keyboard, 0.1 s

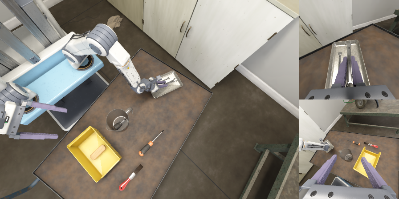R -273 511 79, 68 73 0, -30 28 -91, 80. L 151 877 394, 70 63 35, 44 0 -90, 12. Camera 1539, 6 95 31, 100 -6 0

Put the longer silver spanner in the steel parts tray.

L> d1 f7 x12
